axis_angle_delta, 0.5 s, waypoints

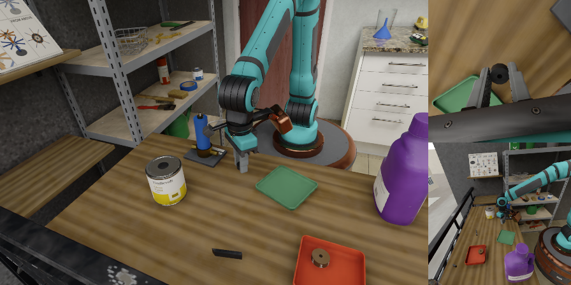R 694 -148 58, 0 0 -100, -77 -64 0, 25. Camera 1254 -1 542, -76 -31 -57, -31 95 -9

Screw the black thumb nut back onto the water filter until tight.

position: -2.5 -4.2 13.8; rotation: 0.11 0.07 0.99 1.0; gripper: 1.9
